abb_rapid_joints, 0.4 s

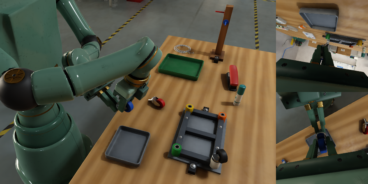R joints 83 32 -74 78 139 -129 115, 509 -188 156, -29 10 -95, 39 92 -2, 25. L joints 43 -8 -70 95 12 -88 81, 476 -175 130, 77 -37 -51, 41 91 -5, 9. Torso joints 321. Camera 664 -706 638, -17 77 -62, 98 22 1
T_ROB_R: MoveAbsJ [83.1,32.3,-74.3,77.7,138.9,-129.0,114.8], vmax, fine, tool0;
T_ROB_R: g_MoveTo 24.8;
T_ROB_L: MoveAbsJ [42.8,-7.5,-70.2,94.9,11.8,-87.9,81.2], vmax, fine, tool0;
T_ROB_L: g_MoveTo 8.9;
Set_torso [320.8];

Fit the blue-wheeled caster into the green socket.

T_ROB_R: MoveAbsJ [83.1,32.3,-74.4,77.7,138.9,-129.0,114.8], vmax, fine, tool0;
T_ROB_R: g_MoveTo 0.0;
T_ROB_L: g_MoveTo 0.0;
